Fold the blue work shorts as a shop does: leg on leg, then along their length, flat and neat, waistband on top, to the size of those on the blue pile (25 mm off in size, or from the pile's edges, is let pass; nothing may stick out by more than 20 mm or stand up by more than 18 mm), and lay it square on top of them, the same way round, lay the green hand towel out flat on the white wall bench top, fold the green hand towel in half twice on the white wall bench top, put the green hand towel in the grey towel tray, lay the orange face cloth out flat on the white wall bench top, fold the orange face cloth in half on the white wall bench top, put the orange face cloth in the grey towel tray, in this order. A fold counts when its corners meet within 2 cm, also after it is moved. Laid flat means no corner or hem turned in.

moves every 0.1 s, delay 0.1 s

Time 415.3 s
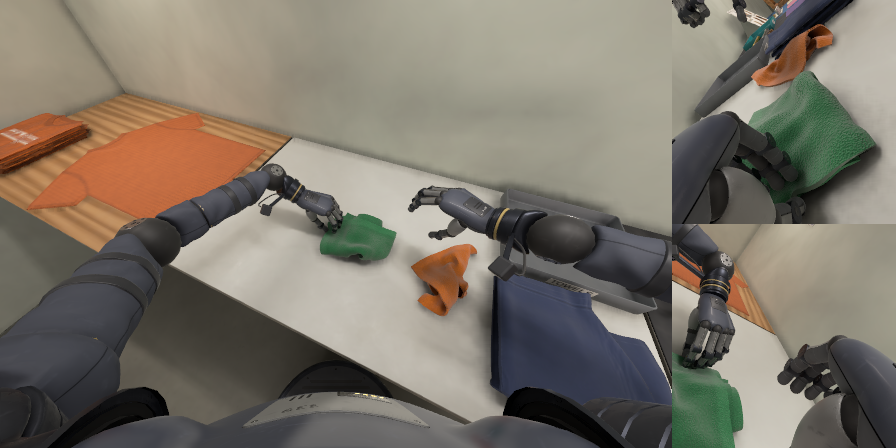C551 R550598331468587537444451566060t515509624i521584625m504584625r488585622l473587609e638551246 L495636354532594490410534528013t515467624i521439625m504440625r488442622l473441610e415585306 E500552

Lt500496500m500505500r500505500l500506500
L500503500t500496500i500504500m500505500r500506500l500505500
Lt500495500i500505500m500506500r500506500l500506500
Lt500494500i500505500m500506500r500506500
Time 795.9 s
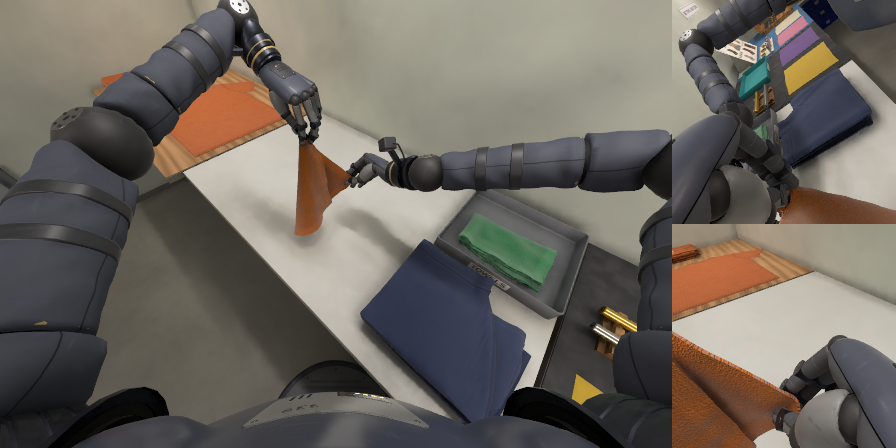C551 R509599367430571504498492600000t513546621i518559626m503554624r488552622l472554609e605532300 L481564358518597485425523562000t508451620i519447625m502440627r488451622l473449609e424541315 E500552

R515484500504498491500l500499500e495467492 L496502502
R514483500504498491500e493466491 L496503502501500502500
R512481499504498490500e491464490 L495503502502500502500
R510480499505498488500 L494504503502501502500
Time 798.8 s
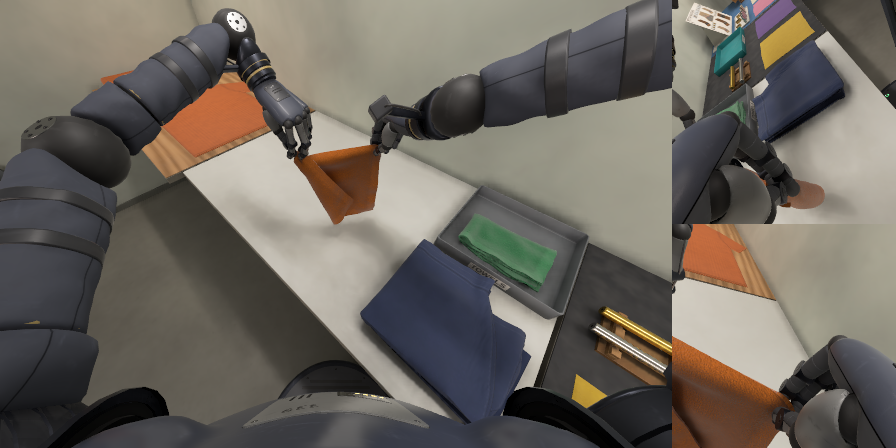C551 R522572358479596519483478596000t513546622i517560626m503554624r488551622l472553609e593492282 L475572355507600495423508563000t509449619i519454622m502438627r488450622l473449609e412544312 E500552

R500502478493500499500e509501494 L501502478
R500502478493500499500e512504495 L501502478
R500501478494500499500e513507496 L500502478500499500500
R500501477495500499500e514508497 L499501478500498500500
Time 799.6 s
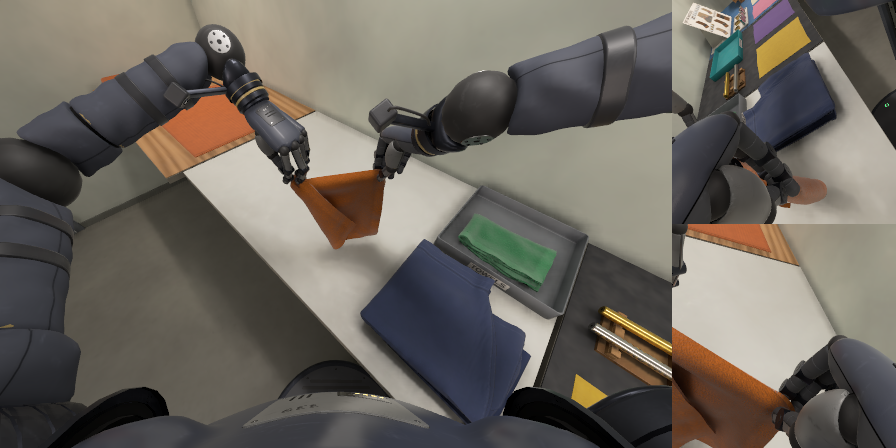C551 R522574338482598502483495598000t513546622i517560626m503554624r488551622l472553609e603498279 L475574336507600495421508560000t509449619i518454622m502438627r488450622l473449609e398547305 E500552

R500505480494500499500e511512502 L500505480500498500500
R500511485493499499500e508515508 L500511484
R500516493493499499500e505517513 L500517491500499502500
R500518505495500499500e500514514 L500518503501499502500
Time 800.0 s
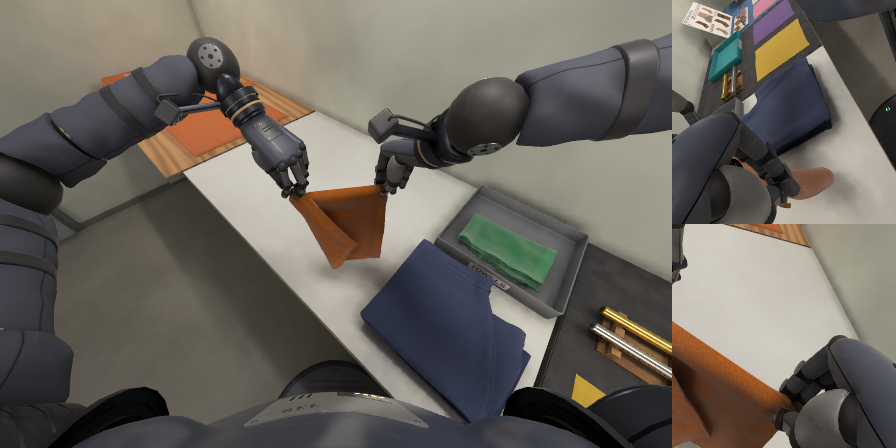C551 R522578330484598493482504598000t513546622i517560626m503554624r488551622l472553609e606504283 L475578329507600496419508559000t509449619i518454622m502438627r488450622l473449609e394549302 E500552

R500516514497501500500e496510513 L500517513
R500514517498500500500 L500514517501499501500
R500513518e498513513 L499513517501498502500
R501514518499500500500e500518514 L499514517
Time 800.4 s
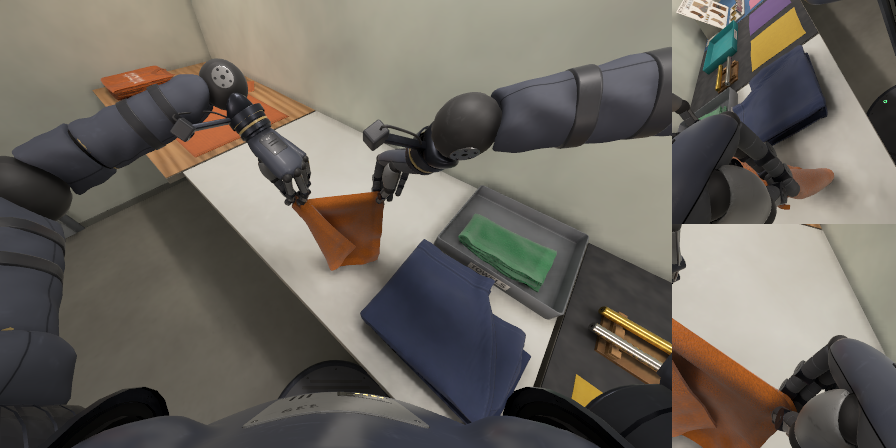C551 R522585335485598488482509598000t513546622i517560626m503554624r488551622l472553609e605509288 L475585334504600497418505558000t509449619i519454622m502438627r488450622l473449609e396551303 E500552

R501515518e499516513 L500515517501499501500
R500516518499500500500 L501516517501498502500
R500516517498500499500 L500516516501497502500e507500505
R500515517498500499500 L500516516502497503500e507500504
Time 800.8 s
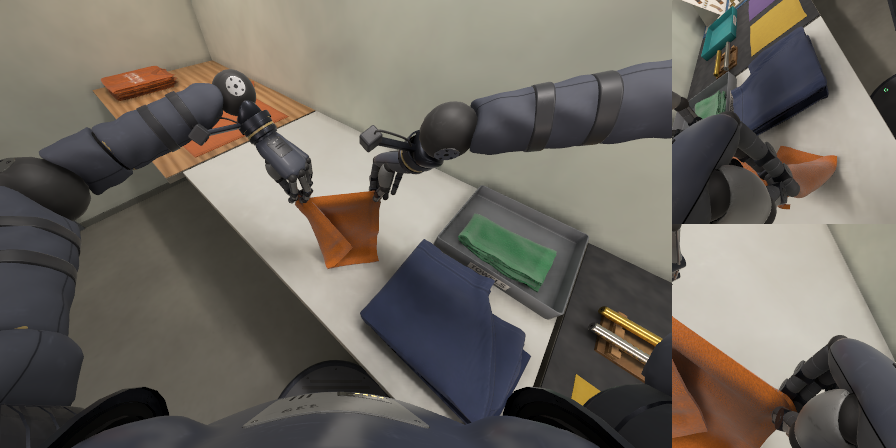C551 R522591343485598486482511598000t513546622i517560626m503554624r488551622l472553609e603515293 L475591342502600498417503555000t509449619i519454622m502438627r488450622l473449609e400552306 E500552

R500515517497500500500 L499514516503497503500
R501515517497501500500 L500515515503497503500
R501517517 L500516515502497503500
R500516517498500499500 L500516516502497503500
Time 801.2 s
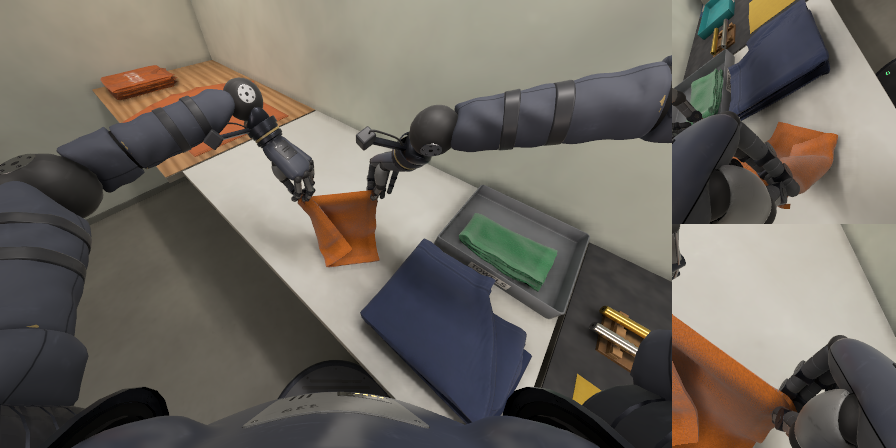C551 R522597350485597482483516597000t513546622i517560626m503554624r488551622l472553609e600519298 L475597348498600501414498552000t509449619i519454622m502438627r488450622l473449609e403553308 E500552

R500516517497500499500e490508512 L500516516502497503500
R500516517498500500500e490508511 L500517516502497503500
R501516517498500500500 L500517515502496503500
R501516517 L500516515502496503500
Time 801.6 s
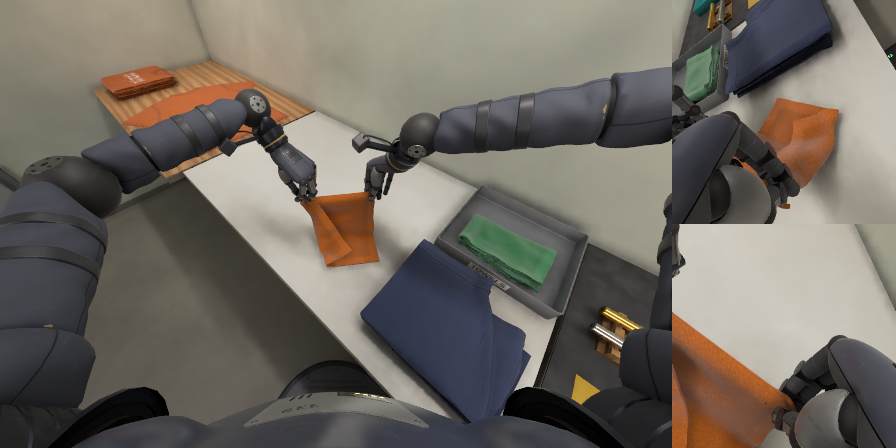C551 R522605357486597478483519597000t513546622i517560626m503554624r488551622l472553609e596524303 L475605356494600503413493548000t509449619i519454622m502438627r488450622l473449609e408556310 E500552

R501515517499500500500 L500515516501496503500
R500516517498500500500 L499516516501496503500
R500516517498500499500 L499517515502497503500
R501516517498500499500 L500517516502496503500
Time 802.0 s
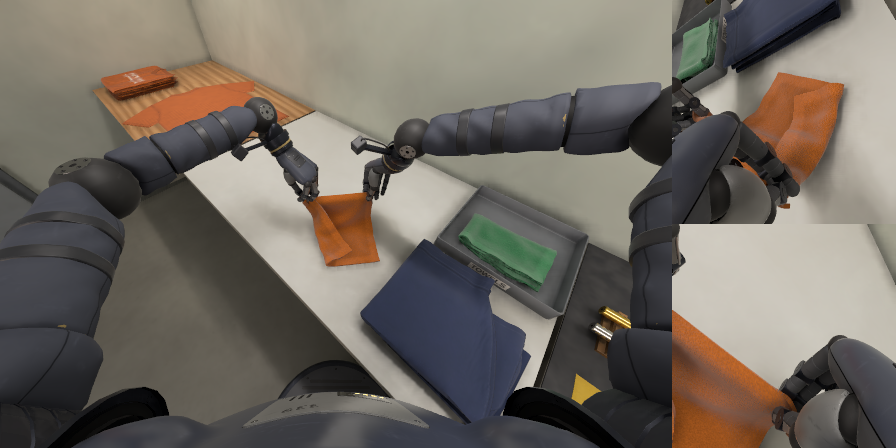C551 R522612364487596475482523596000t513546622i517560626m503554624r488551622l472553609e591530308 L475612362490599505410489543000t509449619i518454622m502438627r488450622l473449609e413558312 E500552

R501516517498500500500 L500516516502496503500
R501516518498501500500 L500516516501496503500
R501515518498501499500 L500516516501496504500
R500515517498500499500 L499516516502495504500
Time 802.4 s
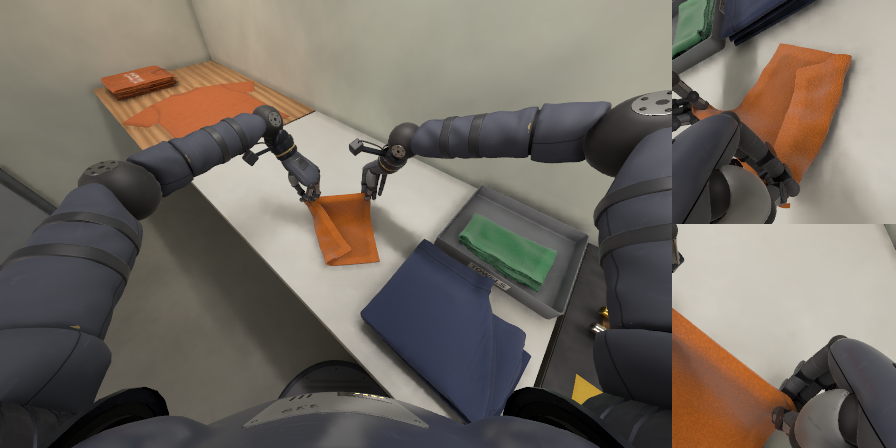C551 R522619371487595471483526595000t513546622i517560626m503554624r488551622l472553609e587537311 L475619369485599506409484537000t509448619i518454622m502438627r488450622l473449609e420561314 E500552

R500515517497500500500e484515509 L499516516502495504500
R501515518497500500500m502492496 L499516517502495504500
R501515519498500499500 L500515517502495504500
R501515519497500499500 L500515518501495504500
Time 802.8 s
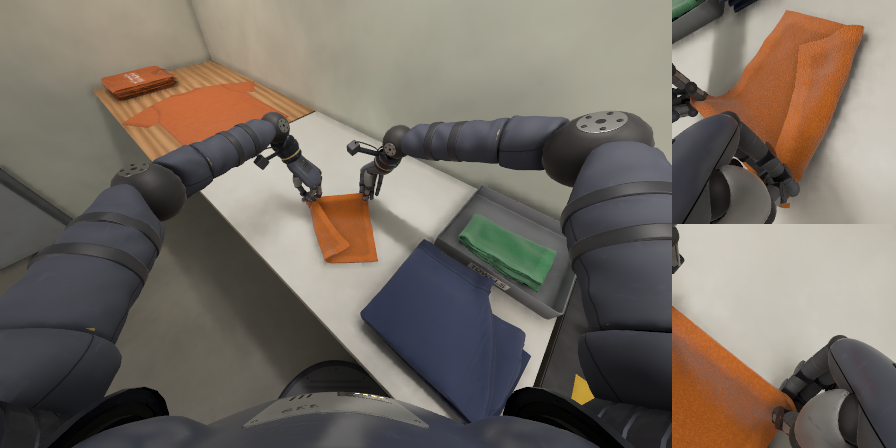C551 R522626378488594467483531593000t514547622i517560626m503554624r488551622l472553609e580545315 L475626376479598507407478531000t509448619i518454622m502438628r488450622l473449609e429563316 E500552

R501513518497501499500 L500514517501495504500
R502508512 L499508510
L499502504501498501500
hold
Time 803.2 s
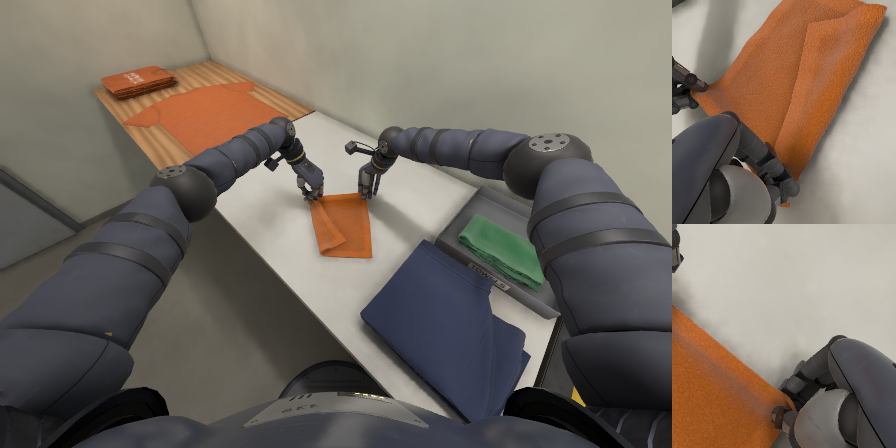C552 R522631383489592463484535592000t514547622i517560626m504554624r488551622l472553609e575551316 L475631382475597506407475526000t509448619i518454622m502438628r488450622l473449609e437565316 E500552

hold
L498500500
R501499501500500500500
L499500500t509481489
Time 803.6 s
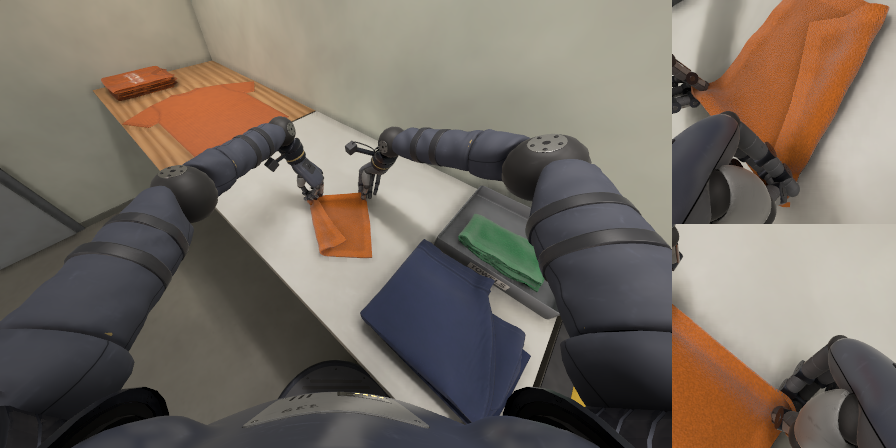C551 R522631384489592464484534592000t514547622i517560626m504554624r488551622l472553609e575551316 L475631382475597507407474525000t509448619i518454622m502438628r488450622l473449609e437565317 E500552

L500500500t508490495i501504498m502513494r500498500l500497500
Lt506508503i502493502m502505497r500493500l499492500
L500500500t505518505i502487503m502502497r500494499l500492500
Lt506520505i501487503r500491499
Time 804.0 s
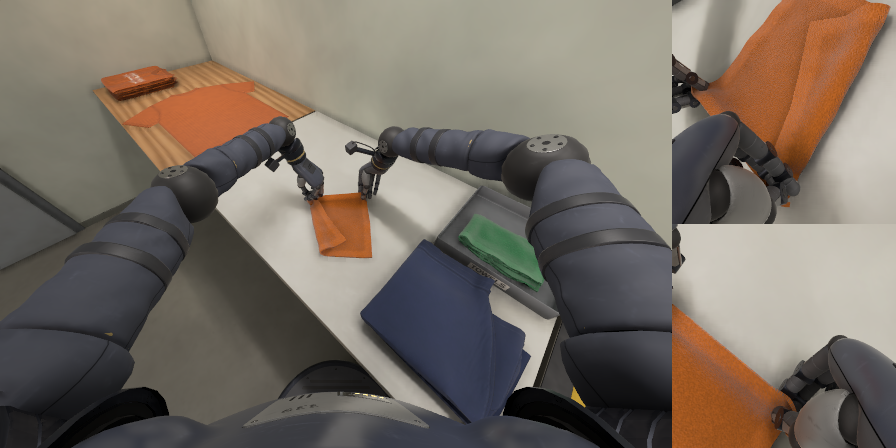C551 R522631384489592464483534592000t514547622i517560626m504554624r488551622l472553609e575551316 L475631382475597507407474525000t510450620i520452622m503437627r488447622l472444609e437565317 E500552

Lt507520505i501488503r500492500l500495500
Lt503508502r500495500
Lt500500501m500500501
Lt499500500i500497501m500497501r500497500l500496500
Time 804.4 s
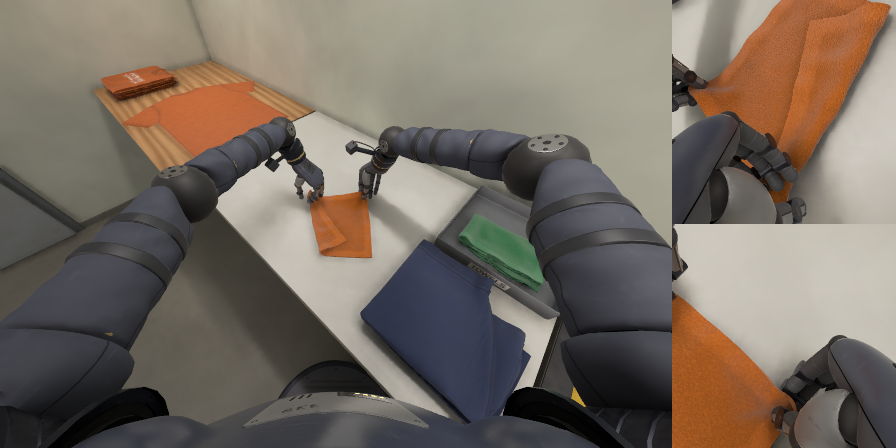C551 R522631384489592464484534592000t514547622i517560626m504554624r488551622l472553609e575551316 L475631382475597507407474525014t516469625i521440625m504440625r488439621l472438609e437565317 E500552

R500500500 L499500500i500497500
L498499500t499504499i500495500m500494500r500495500l500494500
Li500496500
L499497500t500504500i500496500m500496500r500496500l500496500
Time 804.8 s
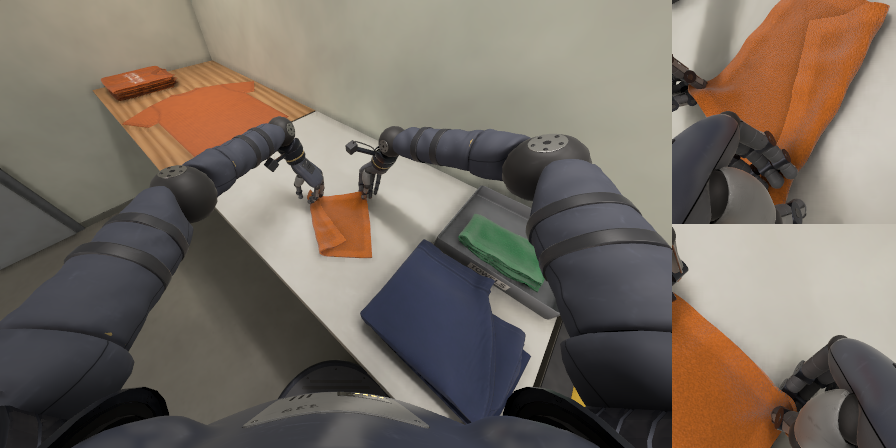C551 R522631384489592464484534592000t514547622i517560626m504554624r488551622l472553609e575551316 L475631382475597507407474525021t515471624i521435625m504435625r488434621l472432609e437565317 E500552

L498496500t500505500i500496500m500496500r500496500l500496500
L497495500t500506500i500495500m500495500r500495500l500495500
L496493499t500505500i500495500m500495500r500496500l500495500
L495490500t500504500i500495500m500496500r500496500l500496500
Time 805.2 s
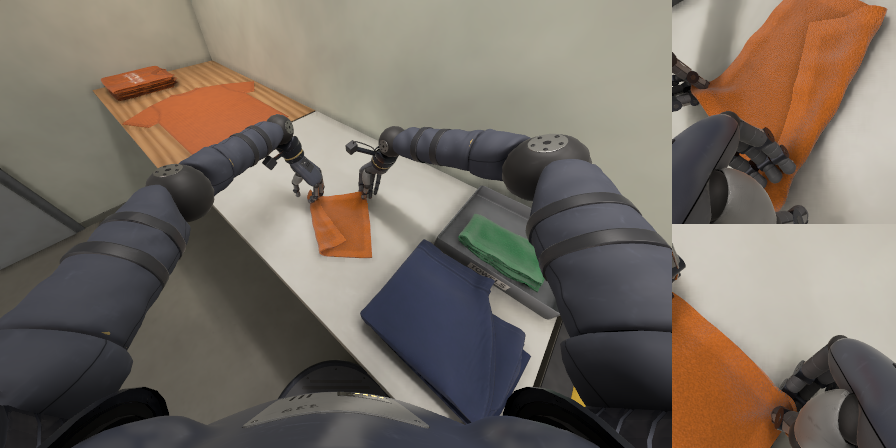C551 R522631384489592464484534592000t514547622i517560626m504554624r488551622l472553609e575551316 L473629382475597507407474525032t515477624i521430625m504429625r488429621l472427609e435564317 E500552

L495488500t500504500i500496500m500496500r500496500l500496500
L495486499e491490500
L495485496e487489500
L496486495e487491500
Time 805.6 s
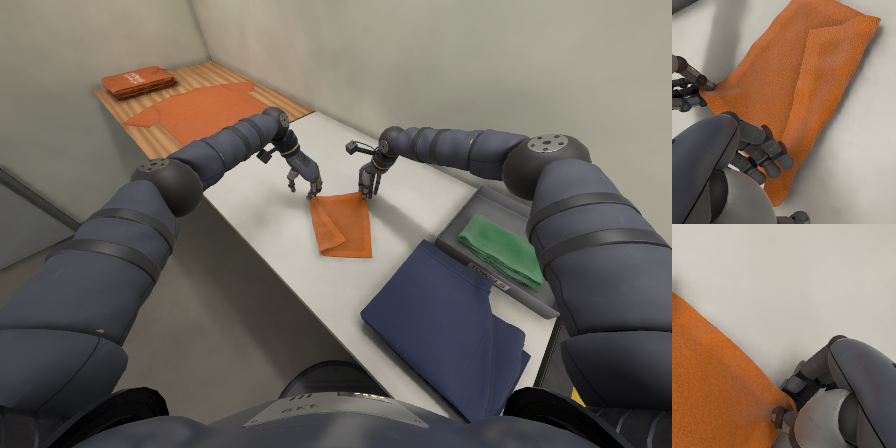C551 R522631384489592464484534592000t514547622i517560626m504554624r488551622l472553609e575551316 L471623381475597507407474525039t515480624i521426625m504426625r488425621l472423609e431560317 E500552

L497492497
hold
hold
hold
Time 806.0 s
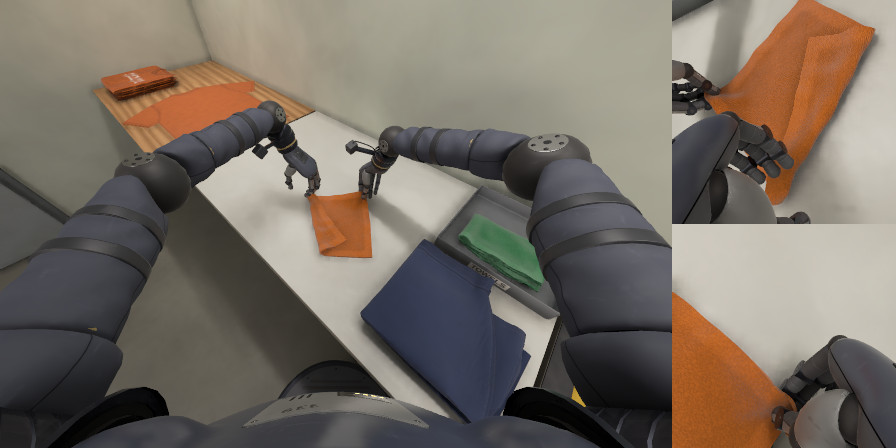C551 R522631384489592464484534592000t514547622i517560626m504554624r488551622l472553609e575551316 L470621381475597507407474525040t515481624i521426625m504426625r488425621l472423609e429559316 E500552

hold
hold
L500500499
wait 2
L505498495500497501500t500501500i500498500m500499500r500499500l500499500
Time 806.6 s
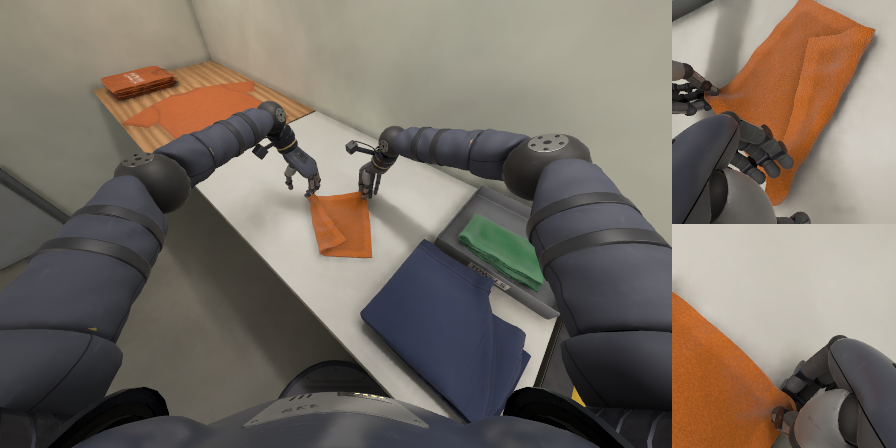C551 R522631384489592464484534592000t514547622i517560626m504554624r488551622l472553609e575551316 L471621380475597507407474525040t515481624i521426625m504426625r488425621l472423609e428559316 E500552

L510495489500494502500t500504500i500496500m500496500r500496500l500496500
L513494487501493503500t500505500i500495500m500495500r500495500l500495500
L513495487501493503500i500497500m500497500l500497500
L513496487500493503500t500506500i500495500m500495500r500495500l501495500
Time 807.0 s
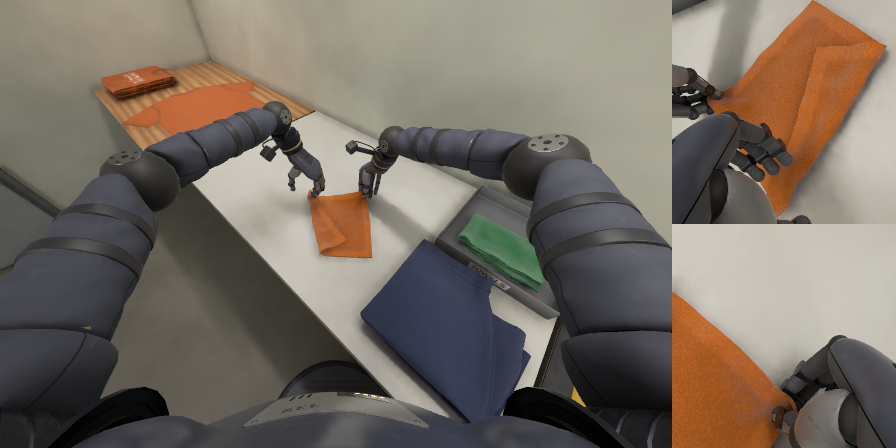C551 R522631384489592464484534592000t514547622i517560626m504554624r488551622l472553609e575551316 L475619376471595505406470515048t514485624i521421625m504421626r488421621l472419610e424557316 E500552

L513496487500493503500t501503500i500497500m500497500r500497500l501497500
L512497487500492503500t501506500i500494500m500494500r500494500l501495500
L512498487500492503500t500503500i500497500m500497500r500497500l500498500
L512498486500493503500t500506500i500494500m500494500r500494500l500497500
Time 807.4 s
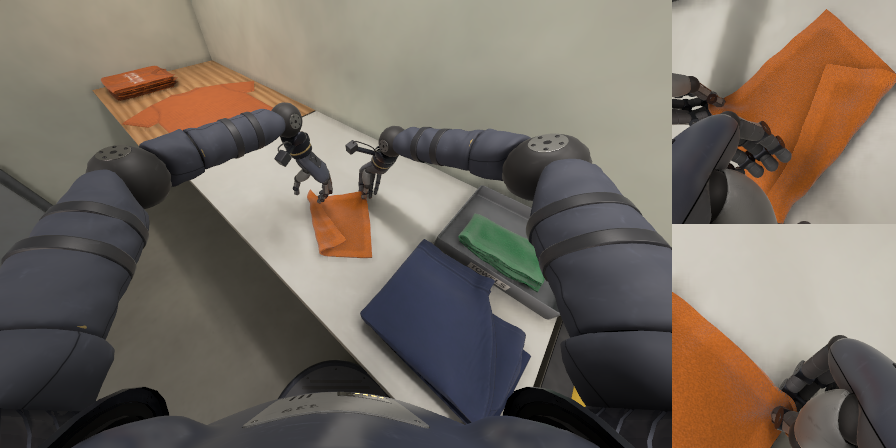C551 R522631384489592464484534592000t514547622i517560626m504554624r488551622l472553609e575551316 L480617370466594501406466504059t515490624i521416625m504416625r488415621l473413610e423554315 E500552

L513498486500493503500t500503500i500497500m500497500r500497500l500497500e500491500
L513499487500493503500t500506500i500494500m500494500r500494500l500494498
L513500487500493502500t500503500i500497500m500497500r500497500l500497499
L512502486500494502500t500506500i500494500m500494500r500494500l500494498
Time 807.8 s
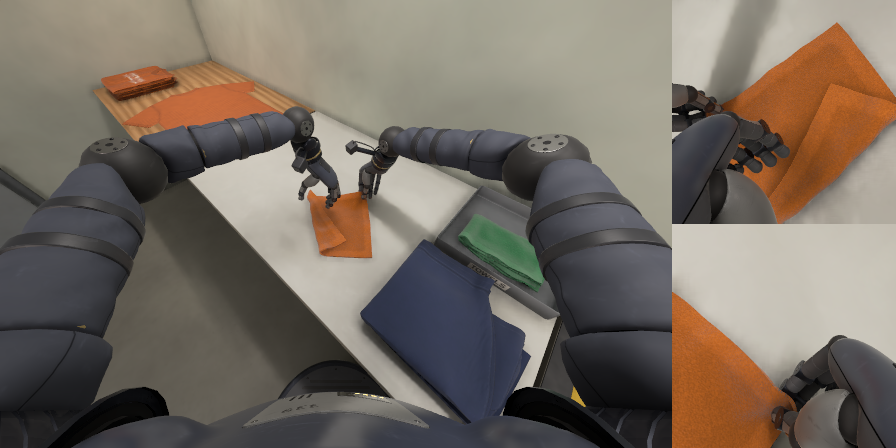C551 R522631384489592464484534592000t514547622i517560626m504554624r488551622l472553609e575551316 L486617364462592497408462495070t515495624i521411626m504411626r488410621l473410609e423552316 E500552

L511502486500494502500t500503500i500497500m500497500r500497500l499495498
L511503486500495502500t500506500i500495500m500495500r500495500l499494498
L511503486500495502500t500504500
L511504486499495502500t500505500i500495500m500495500r500495500l500495498
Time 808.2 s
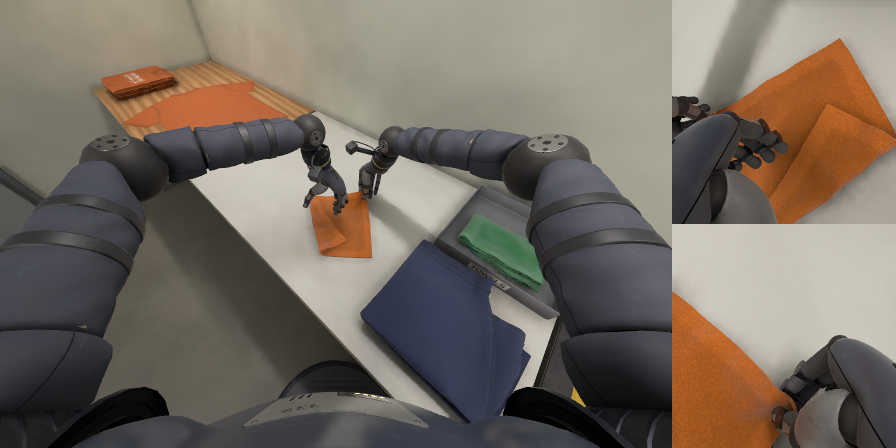C551 R522631384489592464484534592000t514547622i517560626m504554624r488551622l472553609e575551316 L491618358459591494410459487080t515501624i521406626m504406626r487405621l472406607e424551316 E500552

L511504486499494502500t500503500l500496498
L511505486499494502500t500504500i500496500m500495500r500495500l500495498
L511505487500494502500t500504500i500497500
L510507487500493503500t500506500i500496500m500494500r500494500l499494497e508496502
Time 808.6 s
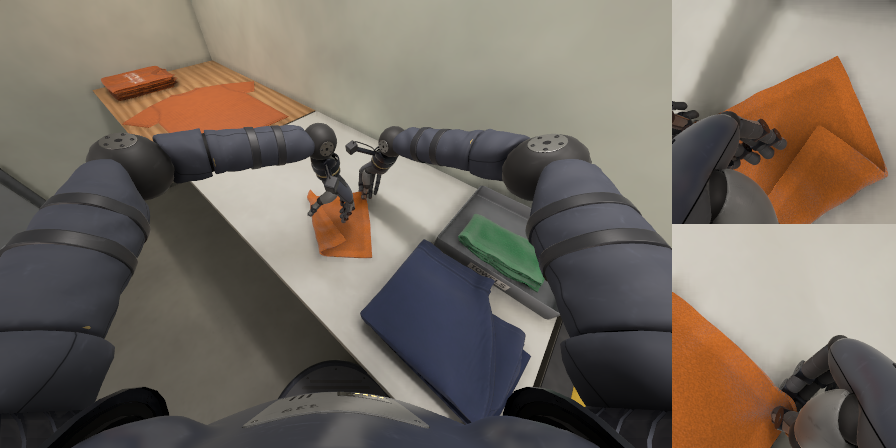C551 R522631384489592464484534592000t514547622i517560626m504554624r488551622l472553609e575551316 L495620352457590490413456480090t515506624i521400626m504401626r487400622l472401605e427551317 E500552

L510508487499492503500t500503500i500497500m500496500r500497500l500497498
L509510489499494502500t500503499i500497499m500496499r500497500l500497498
L506514491500497501500m500498500l500499499
L502515494l500499500
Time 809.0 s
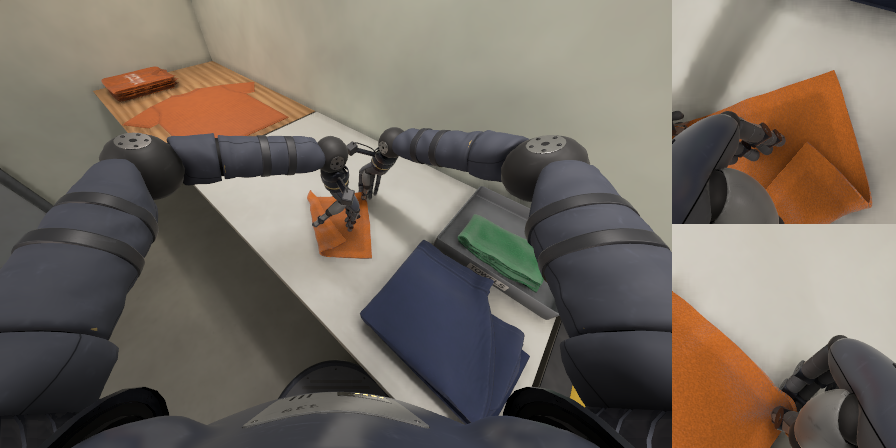C551 R522632384489592464484534592000t514547622i517560626m504554624r488551622l472553609e575551316 L499626347455588485416453472096t515510624i521399626m503396625r487396622l472397603e430552317 E500552

L498514496r500499500
L498508497i500496499
hold
hold
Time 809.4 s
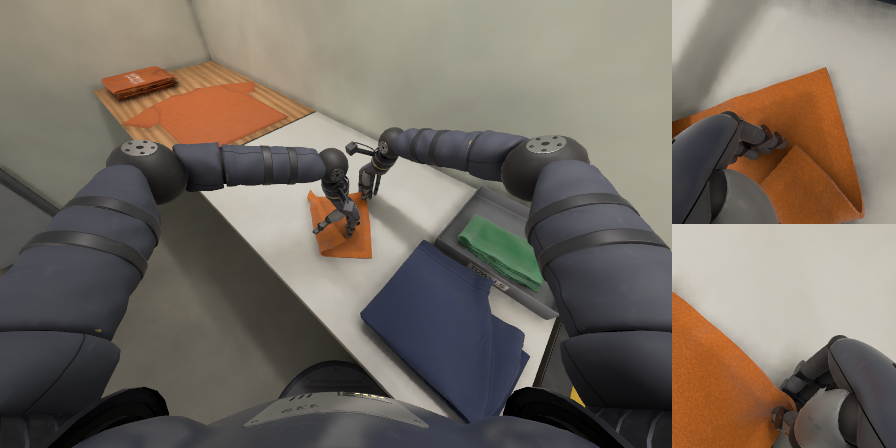C551 R522632384489592464484534592000t514547622i517560626m504554624r488551622l472553609e575551316 L498629346455588485416453472096t515511623i521398625m503395626r487395622l472397603e429554317 E500552

hold
L492500499
L485501498
L482500497
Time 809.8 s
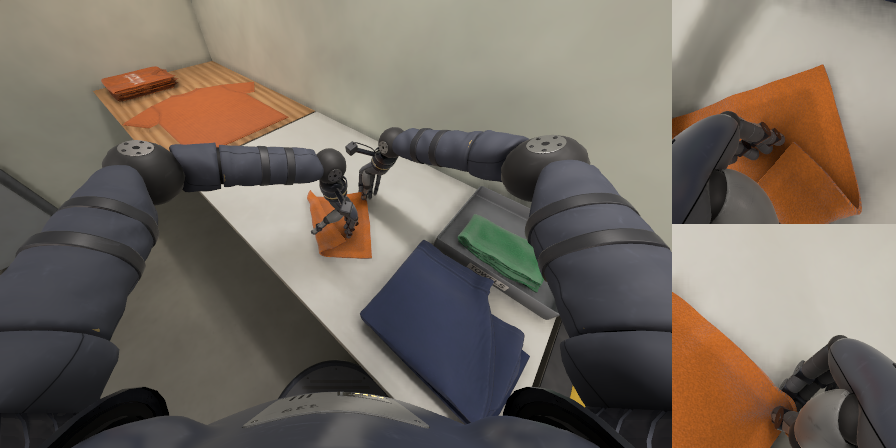C551 R522632384489592464484534592000t514547622i517560626m504554624r488551622l472553609e575551316 L495630345455588486416453472096t515511623i521396625m503395626r487395622l472397603e426554316 E500552

L483500496e485495497
L484499496
L484499496
L484498496
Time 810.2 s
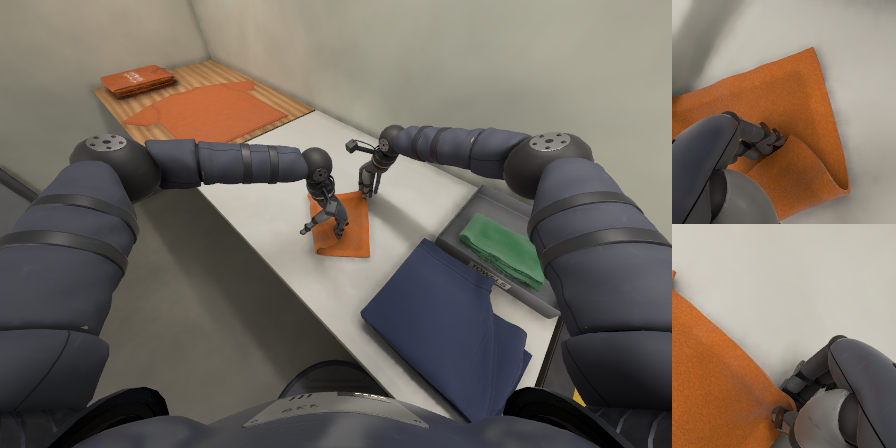C551 R522630384489593464483534593000t514547622i517560626m504554624r488551622l472553609e575550316 L488628343455588486416453472096t515511623i521396625m503395626r487395622l472397603e419550315 E500552

L483499496
L483499496500501500500
L483499496500502500500
L483499497500503500500
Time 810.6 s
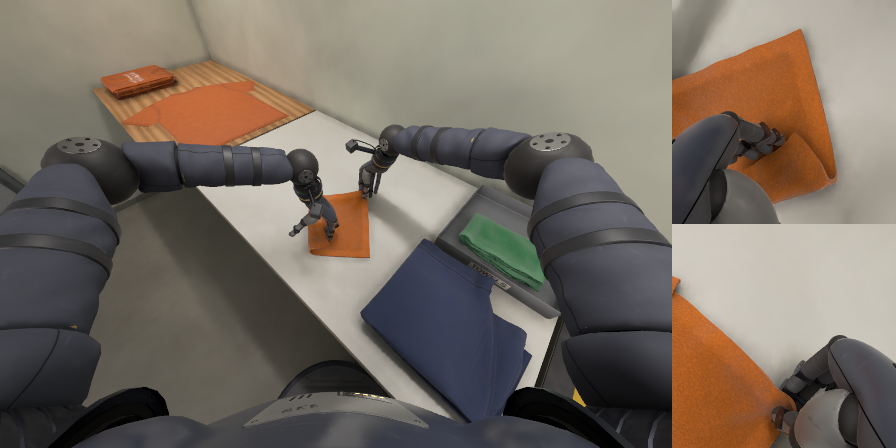C551 R522630384489592464484534592000t514547622i517560626m504554624r488551622l472553609e575550316 L481627342455588486416453474096t515511623i521396625m503395626r487395622l472397603e413550312 E500552

L483499497500504500500
L483499497500503500500
L485499498500503500500
L491500499
